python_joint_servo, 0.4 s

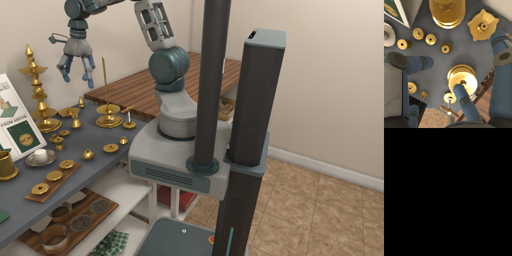R joints 55 -46 17 99 -12 58 116, 563 -151 190, 9 9 -99, -41 -90 -13, 52, tips 0 -45 157, 97 0 156, 0 26 158, -97 0 156. Torso joints 595. Base. Camera -184 729 579, 24 -84 -49, -95 -30 6
arm.servo_j([0.952, -0.806, 0.304, 1.734, -0.206, 1.013, 2.033])
arm.gripper.move(0.052)
arm.move_thumb(0.000, -0.045, 0.157)
arm.move_index(0.097, 0.000, 0.156)
arm.move_middle(0.000, 0.026, 0.158)
arm.move_ring(-0.097, 0.000, 0.156)
torso.move(0.595)
base.move(0.000, 0.000, 0.000)

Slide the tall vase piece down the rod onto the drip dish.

arm.servo_j([0.819, -0.783, 0.439, 1.748, -0.013, 0.943, 2.485])
arm.move_thumb(0.000, -0.045, 0.156)
